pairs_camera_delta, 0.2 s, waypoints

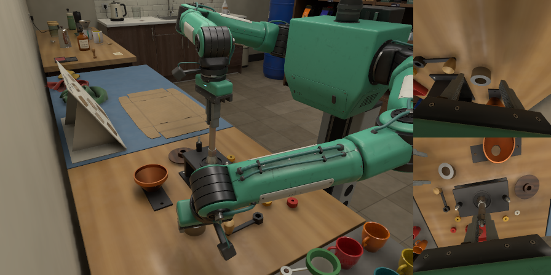R 17 -44 782, 0 87 49, -50 -42 76, 14. L -16 202 668, -13 53 84, -97 11 -22, 74. Base. Camera 568, 1 -88 -48

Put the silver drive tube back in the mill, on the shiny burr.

R: position x=+1 y=-1 z=+0 rotation rx=+0.6 ry=+1.8 rz=+1.0 grip=-14 | L: position x=+0 y=+0 z=+0 | base forward=+0 left=+0 turn_left=+0.0
